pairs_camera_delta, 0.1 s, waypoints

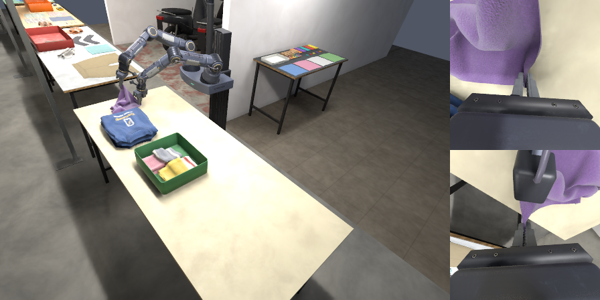R -814 -509 1921, -41 67 62, -11 63 -77, 3. L -685 -377 1966, -32 69 65, 46 -48 74, 7. Base. Camera 1045, 8 -76 -64

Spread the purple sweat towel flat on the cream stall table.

R: position x=+2 y=-4 z=-1 rotation rx=-0.1 ry=+1.0 rz=+0.7 grip=-1 | L: position x=+2 y=-3 z=-3 rotation rx=+0.2 ry=+0.3 rz=+0.3 grip=-1 | base forward=+0 left=+0 turn_left=+0.0
